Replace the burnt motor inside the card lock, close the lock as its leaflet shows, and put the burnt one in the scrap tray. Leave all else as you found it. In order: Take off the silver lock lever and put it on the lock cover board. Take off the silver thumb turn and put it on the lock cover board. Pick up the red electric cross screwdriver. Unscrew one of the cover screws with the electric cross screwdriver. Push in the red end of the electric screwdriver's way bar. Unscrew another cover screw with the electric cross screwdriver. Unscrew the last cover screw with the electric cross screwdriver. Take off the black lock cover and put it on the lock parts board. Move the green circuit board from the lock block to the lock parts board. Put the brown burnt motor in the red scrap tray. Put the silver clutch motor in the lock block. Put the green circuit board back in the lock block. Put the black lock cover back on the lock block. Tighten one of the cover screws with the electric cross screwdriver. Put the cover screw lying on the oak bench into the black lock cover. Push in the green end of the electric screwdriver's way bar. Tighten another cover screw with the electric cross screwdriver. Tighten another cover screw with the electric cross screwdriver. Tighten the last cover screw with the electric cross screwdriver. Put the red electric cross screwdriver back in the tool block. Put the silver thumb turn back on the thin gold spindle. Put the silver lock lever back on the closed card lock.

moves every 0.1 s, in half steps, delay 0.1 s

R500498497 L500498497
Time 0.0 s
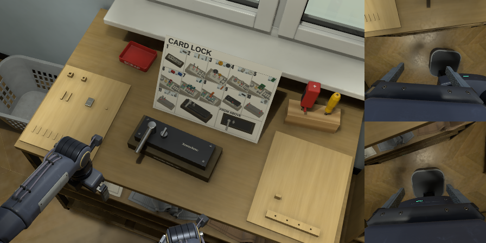C560 R504812319500600500585500447110e519708258 L436793366500600500585500447110e404711298

B502503502
B508512507
R500500500 B515523513
B523535520
B529544526
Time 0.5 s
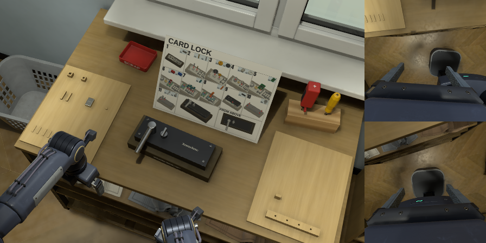C560 R500812326500600500586500449110e517708263 L431792371500600500586500449110e401711302

B533551529
B534554531
B535556532
B533552530
B530547527
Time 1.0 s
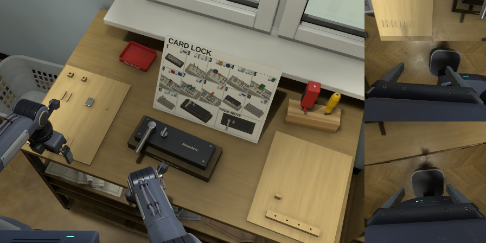C560 R477813358500600500591500459110e502708295 L403793395500600500591500459110e382711322

B525538522
B518528517
B511516509
hold
hold
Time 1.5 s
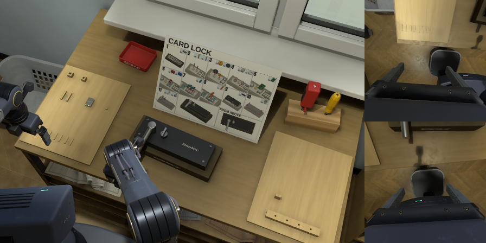C560 R462812375500600500593500464110e489708316 L387793407500600500593500464110e368711334

hold
hold
hold
hold
hold
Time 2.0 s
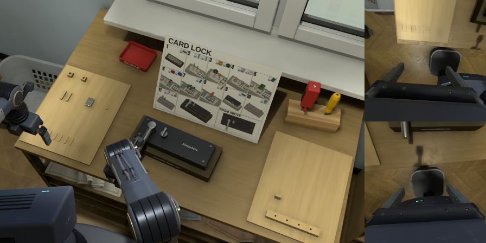C560 R463813374500600500593500464110e489708317 L387793407500600500593500464110e368711335

R500502497 L500502497
R500516497e500516500 L500514497e500516500
R501532499e500534500 L501532499e500534500
R503540497e501544499 L503540497e500546500
R501532499e501538499 L501532499e499538499
R500520497e501522499 L500518497e499522499
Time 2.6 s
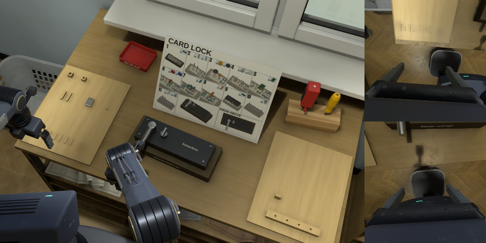C560 R463819374500600500593500464110e489713317 L387799407500600500593500464110e368716335

hold
hold
R504498507500500500460 L516498518506508494460
R507496518500500500460 L532498542510518490460
R513494541500502500460 L543496562515524487460
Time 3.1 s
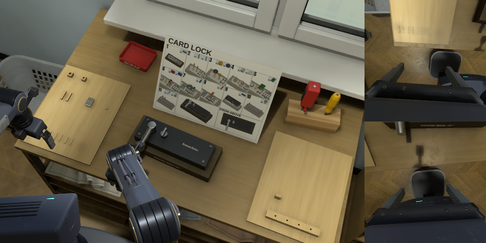C560 R463820375500600500593500464110e489716317 L389801410503600502592498461110e368719335

R518492562500502500460 L547496566517528486500
R522488580500504500460 L549494567518528484460
R525486592500504500465 L549494567517528483500
R525486595 L549494567517528483500
R526486596503504500500 L550494566518528484500
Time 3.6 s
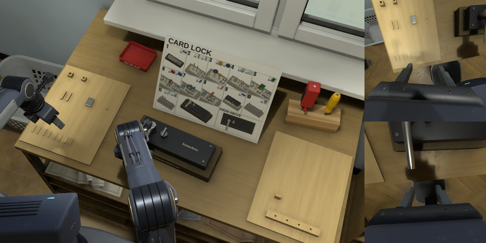C560 R468818395500600499592500462047e487720328 L401800427518598513579494439066e371719346

R528486597503504500500 L550494566518528484500
R528486594 L547492563518528484500
R526486596500504500500 L547492563517528483500
R525486595 L550492563517528483500
R523488585501504501500 L552494565517528483500
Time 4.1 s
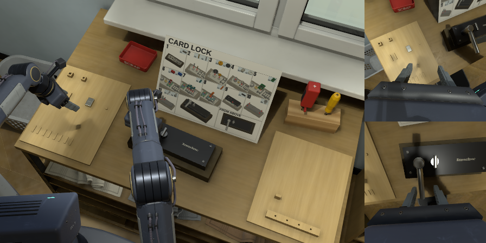C560 R474814420500600499591500459044e486729345 L413798445536591521560495420066e375721358

R519490566503502500500 L549492562518528484500
R515492545 L544492555517524486500
R509496525 L534494545513520487500
R504496510 L520496525508512491500
R501498501 L507496507
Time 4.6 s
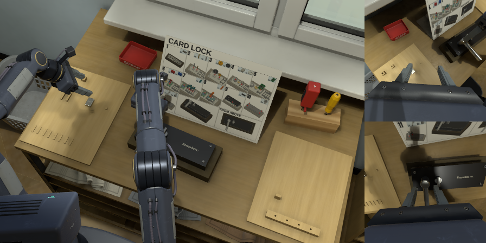C560 R478813434500600500591500458044e486739357 L423798460551583522541499409066e377726372

L503496497
hold
hold
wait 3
R501496496 L500496494
hold
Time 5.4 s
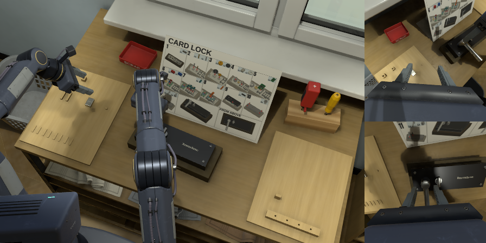C560 R477813434500600500591500458044e486739357 L424797460552582523541500409066e377726373

hold
hold
R501526496500502500500
R500550494
R500558494
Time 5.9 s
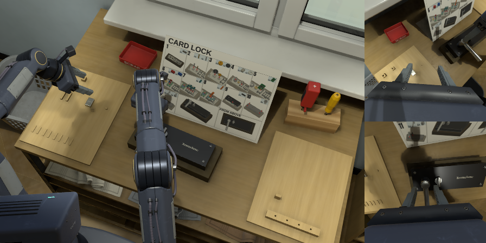C560 R478814434500600500591500458044e486739357 L424797460552582523541500409066e377726372

R500542497
R500536497
R500530497
R500520497
hold
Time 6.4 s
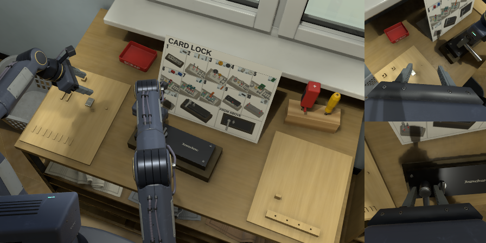C560 R477826433500600500590500457044e485741359 L424797460552582523541500409066e377726372

hold
R503496497500500500460
R503498497500500500460
R501498499500500500460
hold
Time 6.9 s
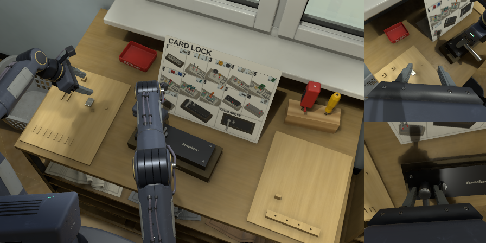C560 R478827433500600500590500457044e485742359 L424797460552582523541500409066e377726372

hold
R500498497501500501467
hold
hold
hold
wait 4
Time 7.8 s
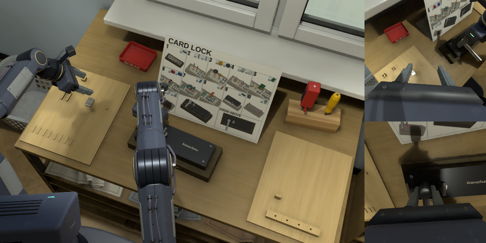C560 R477827433500600500590500457029e485741359 L424797460552582523541500409066e377726372

hold
R503492497
R503488497
R501480499
R500474497
R500458497
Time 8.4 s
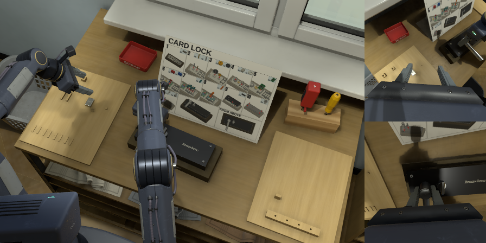C560 R477825433500600500590500457029e486741359 L424797460552582523541500409066e377726372

R500448497
R501452499
R503466497
R503482497
hold
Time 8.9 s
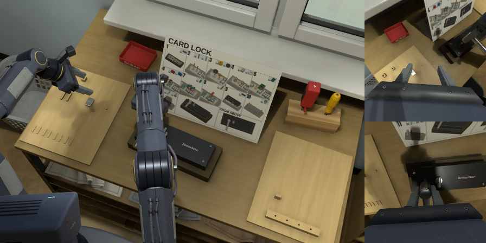C560 R478815433500600500590500457029e486738357 L424797460552582523541500409066e377726372

hold
hold
R535498487
R570498477e528484486
R602496468499498501500
R609496466
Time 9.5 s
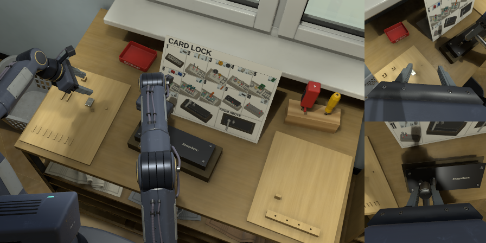C560 R484815432500600500590500457029e489737355 L424797460552582523541500409066e377726372

R613498465
R611498466
R610498465499498499500
R610498465
R611502466501498499500
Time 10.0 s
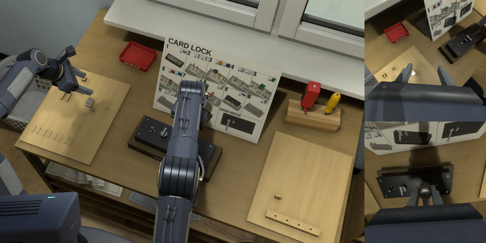C560 R512814424499600500591500459029e502733349 L424797460552582523541500409066e377726372

R610506468
R610510465500498500500
R609514466
R606520466
R606524466500498500500
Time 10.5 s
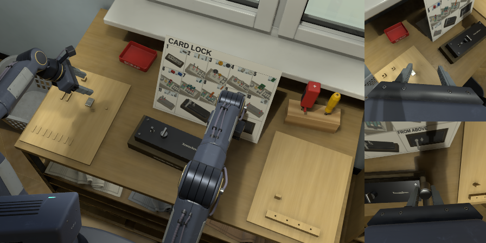C560 R540817416500600500592500460029e515733346 L424797460552582523541500409066e377726372

R607524468
R604524468
R607524468
R609524466501498499500
R606526466
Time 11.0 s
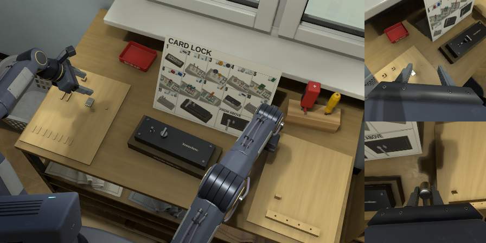C560 R568824408499600500592501461029e528739346 L424797460552582523541500409066e377726372

R602530468499498499500
R593544471
R579560477500498500500
R547568484
R515564493
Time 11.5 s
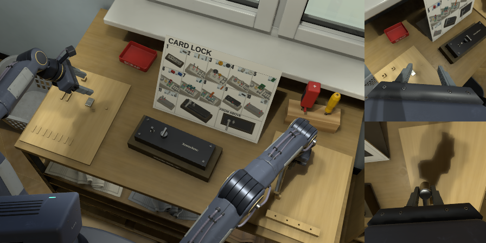C560 R593834402499600499593500463029e542752347 L424797460552582523541500409066e377726372

R499548499
R499528499
R499510499
hold
hold
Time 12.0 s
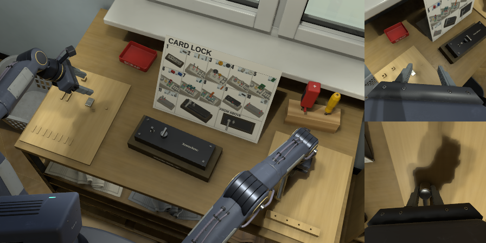C560 R595845401500600500593500463029e544757349 L424797460552582523541500409066e377726372

R499500499500500500515
R499498499500500500513
hold
hold
hold
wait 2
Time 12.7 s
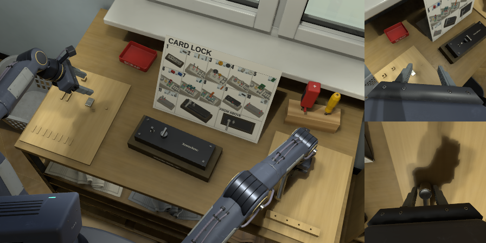C560 R595845401500600500593500463042e544757349 L424797460552582523541500409066e377726372

hold
hold
R499498499
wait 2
R497488497
R497474497e490492502
R496448499e487482499
R489428503
R459426510
R429438518
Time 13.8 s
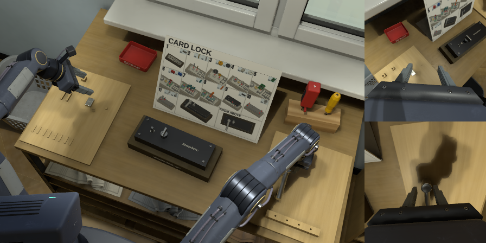C560 R594836401500600500593500463042e541752348 L424797460552582523541500409066e377726372

R407450523
R401458524
R397464525
R398466526500500500488
R394470528
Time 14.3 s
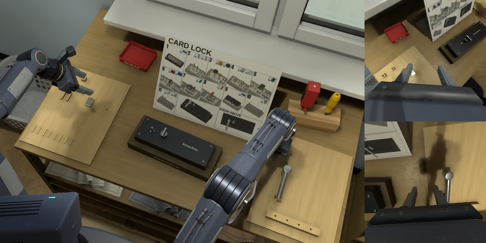C560 R572823407500600500593500463042e529740345 L424797460552582523541500409066e377726372

R394474528
R393482526500502503500
R393488526
R391492528500502500500
R393494526500502500500
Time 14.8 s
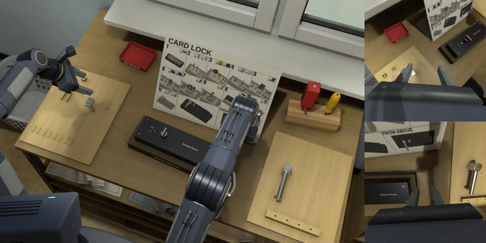C560 R545818414500600500592500462030e517733345 L424797460552582523541500409066e377726372

R393494526500504500500
R393496526
R391496528500502500500e445504522
R396494526500502500500
R394494528
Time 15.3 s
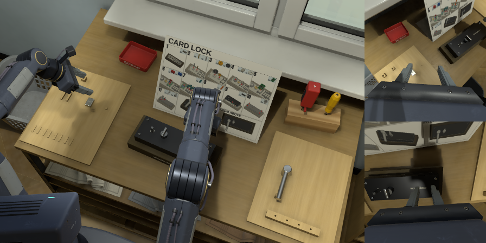C560 R517817421500600500592500460030e505732348 L424797460552582523541500409066e377726372

R394494528501502501500
R407496523501504501500
R421496518
R446496512
R468498507
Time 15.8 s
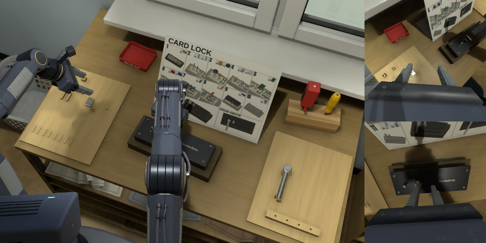C560 R492816428500600500591500457030e493734352 L424797460552582523541500409066e377726372

hold
R496500499
R501498496500500500500
hold
hold
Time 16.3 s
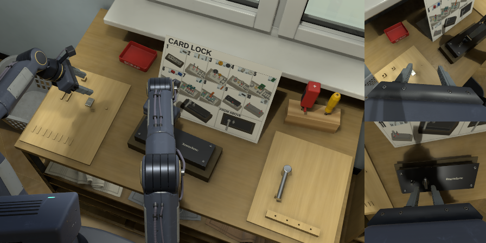C560 R487816429500600500591500458030e490735353 L424797460552582523541500409066e377726372

R501498499
R501502499
R503526500
R504550499
R503556497
R503542497
R500522497
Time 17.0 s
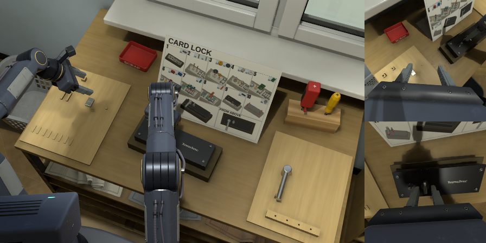C560 R488824429500600500591500457030e490737355 L424797460552582523541500409066e377726372

hold
hold
R501498499501500501470
hold
hold
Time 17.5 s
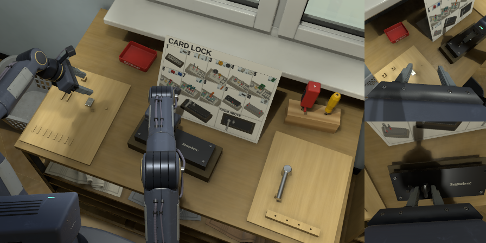C560 R488827429500600500591500458030e490738356 L424797460552582523541500409066e377726372

hold
hold
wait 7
R500492497
R500484497
R500468497500500500500
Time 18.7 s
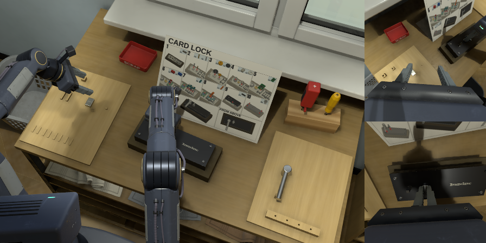C560 R488827429500600500591500458008e491738356 L424797460552582523541500409066e377726372

R503458497
R503456497
R501462496
R500476497
hold
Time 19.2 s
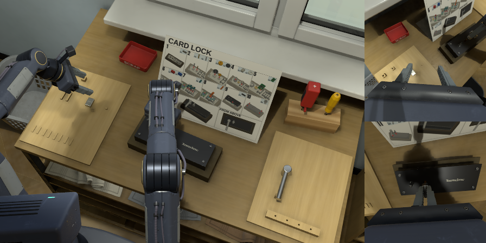C560 R488817429500600500591500458008e491735353 L424797460552582523541500409066e377726372

hold
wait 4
R503498497
hold
hold
hold
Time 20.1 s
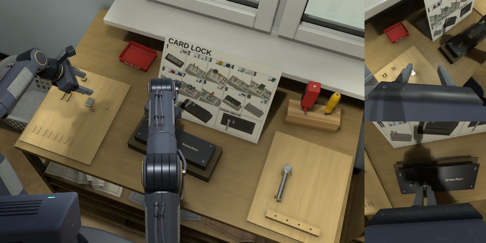C560 R488817429500600500591500458008e491735353 L424797460552582523541500409066e377726372

R532500487
R568500477
R596498468
R602498465500498500500
R604498462
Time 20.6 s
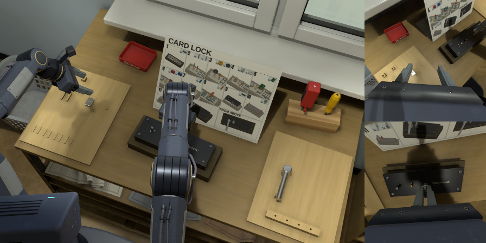C560 R502817424500600500591500458008e497733351 L424797460552582523541500409066e377726372

R604498465
R606498464500498500500
R606498464e539498485
R606498464
R604500465499498499500
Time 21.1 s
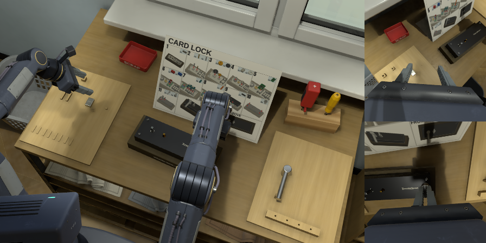C560 R529817416499600500591501459008e509731345 L424797460552582523541500409066e377726372

R606502464
R604504465
R602508465
R603512464501498499500
R602514465
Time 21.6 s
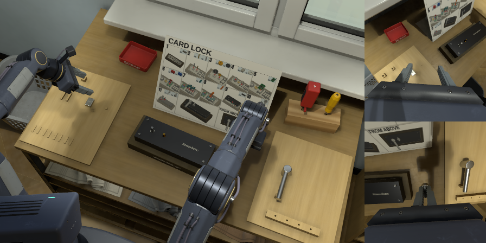C560 R559819407500600499592500461008e523734342 L424797460552582523541500409066e377726372

R604516465
R600518467500498500500
R606518464
R602516465
R603518464
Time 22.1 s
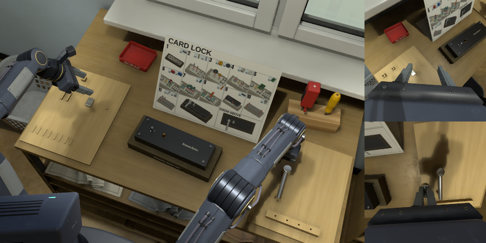C560 R583823399500600500592500462008e533740342 L424797460552582523541500409066e377726372

R600522467501498499500
R596530468
R580552472
R555568481
R528574488
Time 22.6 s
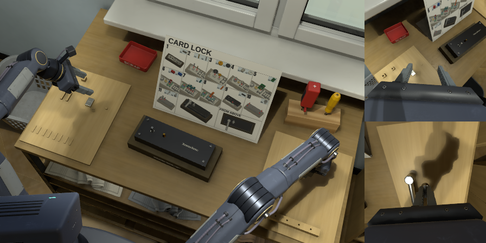C560 R606833392500600500593500463008e546753343 L424797460552582523541500409066e377726372

R510562496
R499544499
R499524499
R499510499
hold
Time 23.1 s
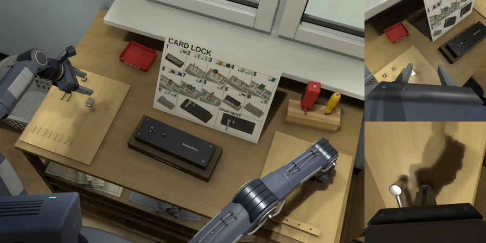C560 R609845391500600500593500463008e550761345 L424797460552582523541500409066e377726372

hold
R499502499500498500522
R499500499
hold
hold
hold
